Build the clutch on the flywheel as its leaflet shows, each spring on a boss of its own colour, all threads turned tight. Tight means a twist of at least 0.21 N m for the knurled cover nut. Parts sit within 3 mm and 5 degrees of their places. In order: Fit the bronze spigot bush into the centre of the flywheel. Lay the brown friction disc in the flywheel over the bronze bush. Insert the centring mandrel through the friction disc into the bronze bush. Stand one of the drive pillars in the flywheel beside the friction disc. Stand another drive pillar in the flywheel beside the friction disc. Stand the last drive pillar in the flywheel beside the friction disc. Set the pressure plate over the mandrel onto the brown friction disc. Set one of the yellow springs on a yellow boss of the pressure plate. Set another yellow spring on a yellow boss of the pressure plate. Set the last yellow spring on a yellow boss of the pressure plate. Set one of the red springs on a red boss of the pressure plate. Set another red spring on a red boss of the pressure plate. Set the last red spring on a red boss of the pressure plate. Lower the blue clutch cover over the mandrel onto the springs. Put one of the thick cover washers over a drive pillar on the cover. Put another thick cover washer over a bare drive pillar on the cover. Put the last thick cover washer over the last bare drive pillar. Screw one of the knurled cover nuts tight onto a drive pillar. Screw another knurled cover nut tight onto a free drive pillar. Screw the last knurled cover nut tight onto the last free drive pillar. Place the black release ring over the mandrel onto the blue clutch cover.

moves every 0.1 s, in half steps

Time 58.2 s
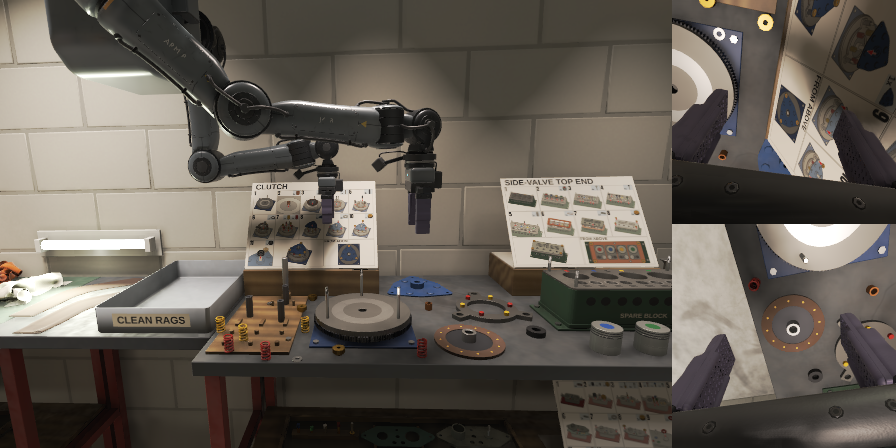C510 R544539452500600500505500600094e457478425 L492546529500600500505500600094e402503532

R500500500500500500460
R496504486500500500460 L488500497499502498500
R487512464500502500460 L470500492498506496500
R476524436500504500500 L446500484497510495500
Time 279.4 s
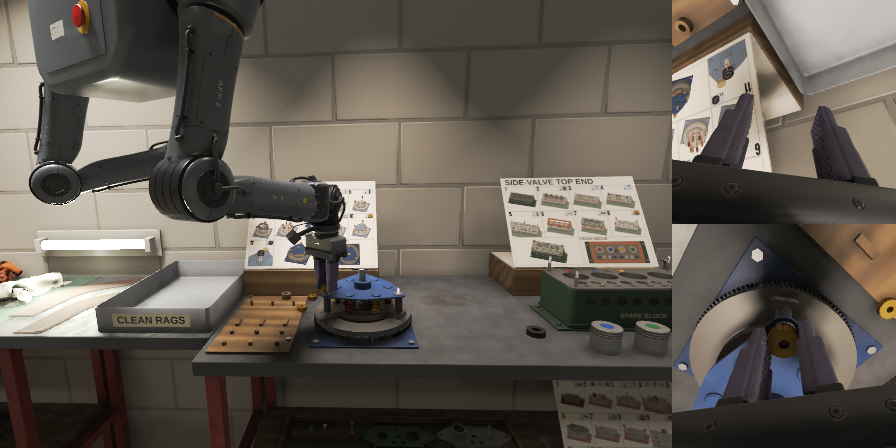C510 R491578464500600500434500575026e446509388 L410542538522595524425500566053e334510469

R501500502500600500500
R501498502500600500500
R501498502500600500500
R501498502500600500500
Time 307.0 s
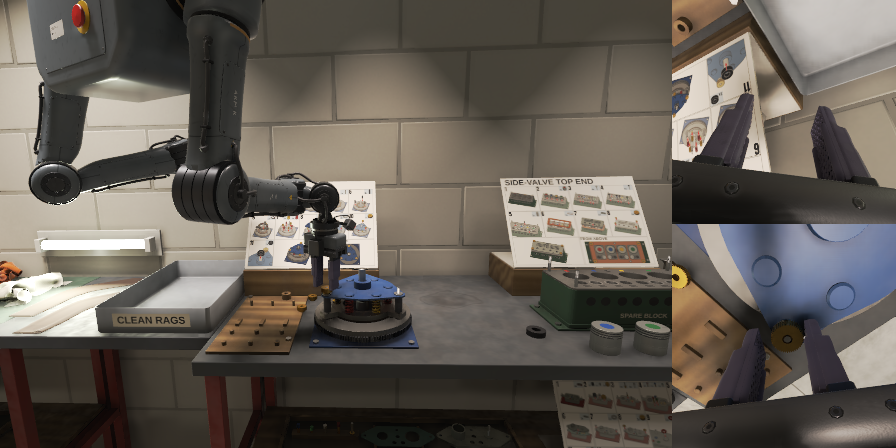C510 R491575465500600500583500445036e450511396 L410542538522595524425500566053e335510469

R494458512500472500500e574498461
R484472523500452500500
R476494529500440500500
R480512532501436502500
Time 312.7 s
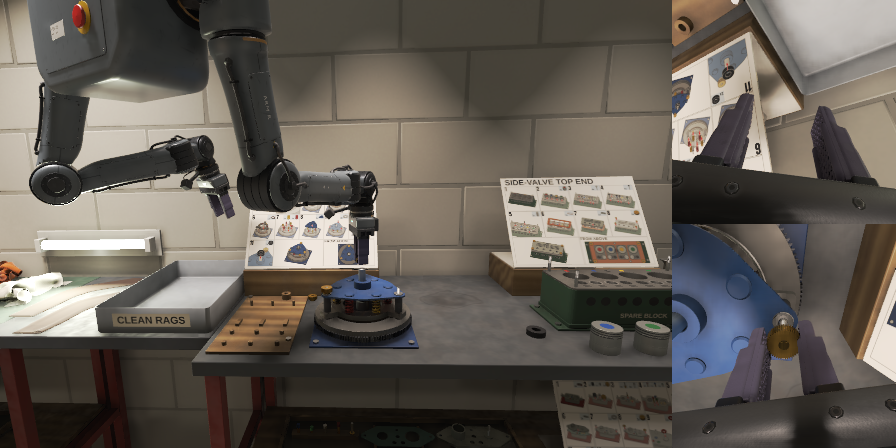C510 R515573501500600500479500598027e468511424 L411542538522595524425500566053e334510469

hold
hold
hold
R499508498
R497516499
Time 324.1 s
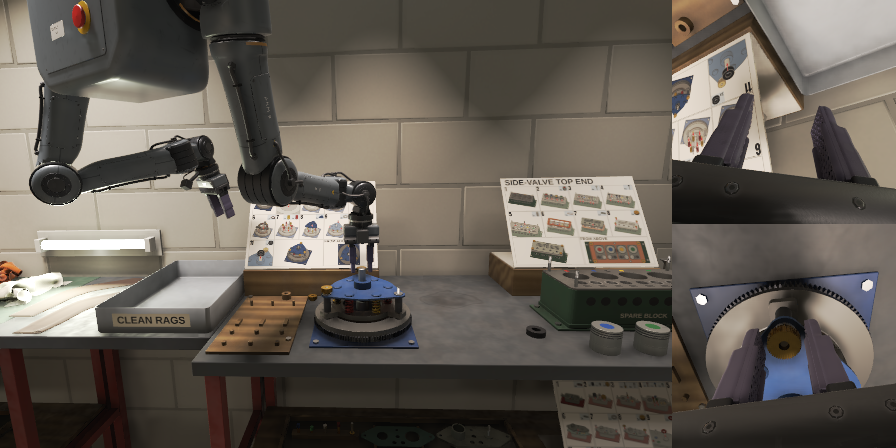C510 R515578501500600499599500515036e466510432 L411542538522595524425500566053e334510469

R499500498501394502500
R500500500501392502500
R501500502501394502500
R500500500500394500500
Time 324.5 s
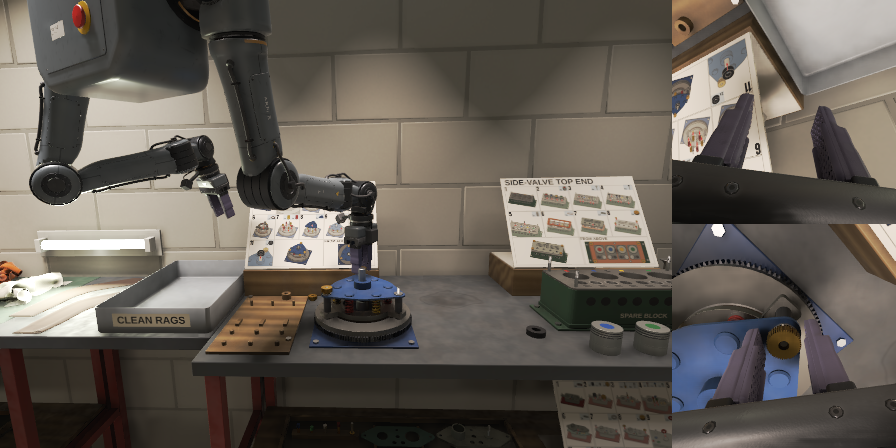C510 R515578501500600499556501583036e467511427 L411542538522595524425500566053e334510469

R500500500502394499500
R500500500501394502500
R500500500501394502500
R501498502500394500500
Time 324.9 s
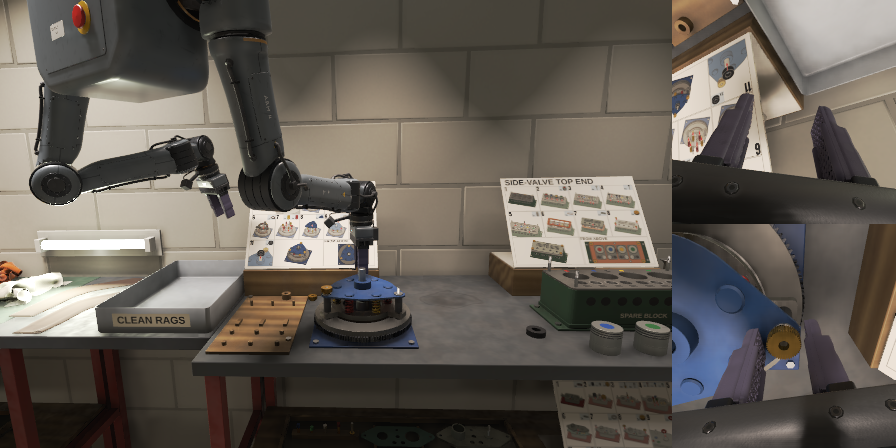C510 R515578501500600500477500597036e468511424 L411542538522595524425500566053e334510469

R500500500500392500500
R500500500500392500500
R500500500500394500500
R500500500501394502500
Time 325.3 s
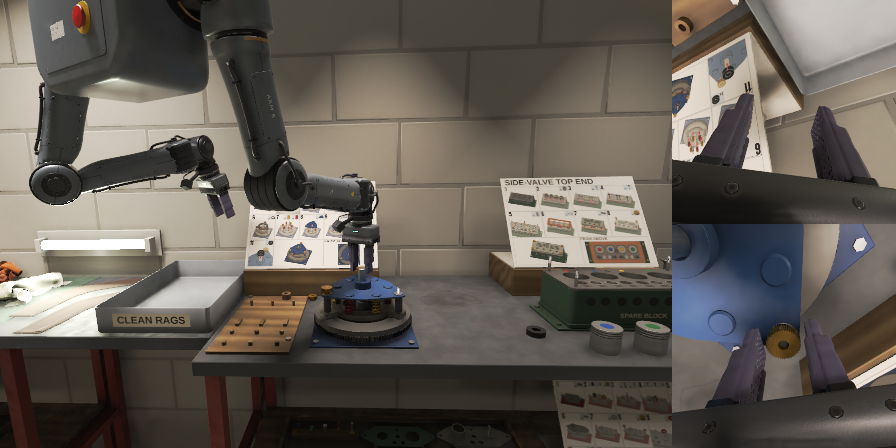C510 R515578501501600500412501548036e471511423 L411542538522595524425500566053e334510469

R500500500499394503500e528492509
R501500502500394500500
R503500501500394500500
R498500501500394500500
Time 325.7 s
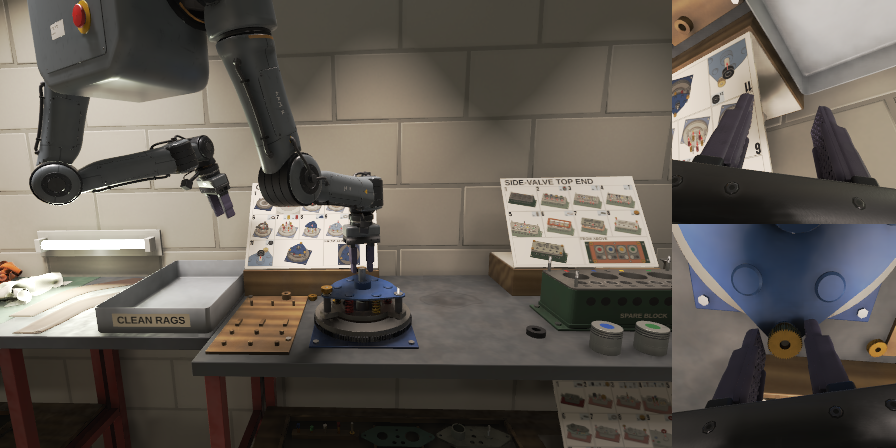C510 R515578501500600500405500468036e478509425 L411542538522595524425500566053e335510469

R498500501500392500500
R500500500498392501500
R500500500498394501500
R500498500501394502500
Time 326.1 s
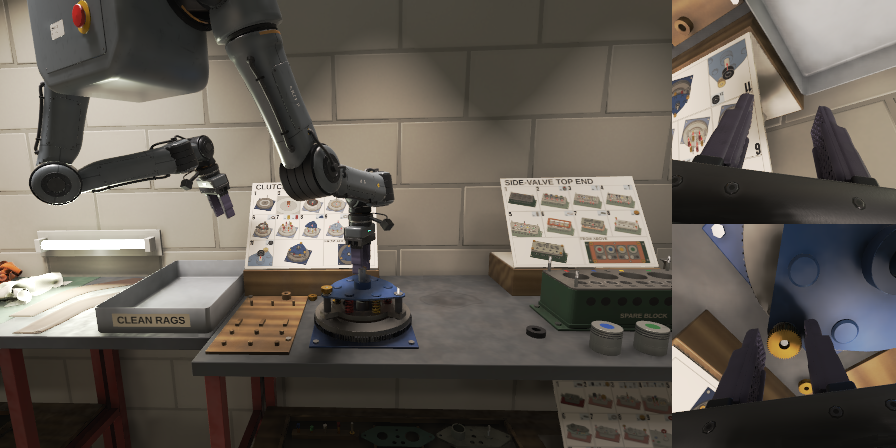C510 R515578501501600500460500408036e488505427 L411542538522595524425500566053e334510469

R500500500501394502500
R502500499498402501464
R500502500498438501500
R498502501501476502500
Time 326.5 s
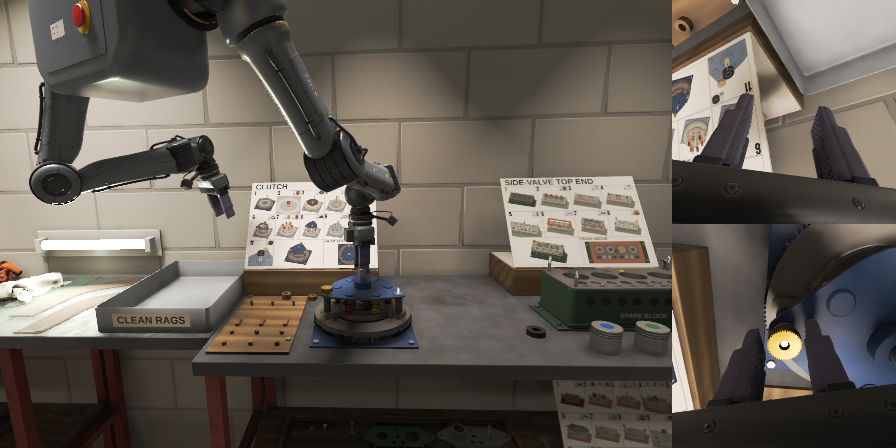C510 R515578501500600499526499404036e498501427 L411542538522595524425500566053e335510469

hold
hold
hold
hold
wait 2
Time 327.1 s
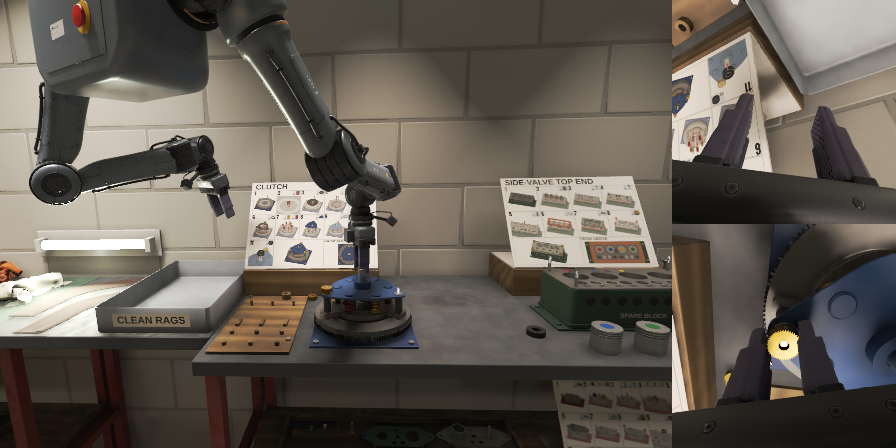C510 R515579500500600500529500404027e499501427 L411542538522595524425500566053e335510469

R501500502500546500500e475514499
R501500502500592500500
R501500502500608500500
R501500502500608500500
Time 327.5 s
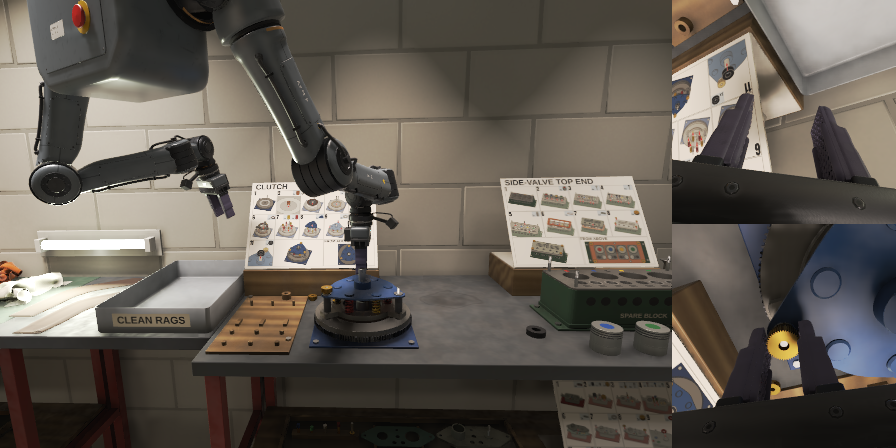C510 R515579500500600500474500403027e491504427 L411542538522595524425500566053e334510469

R501500502500608500500
R501500502500610500500
R500500500500610500500
R500500500500608500500
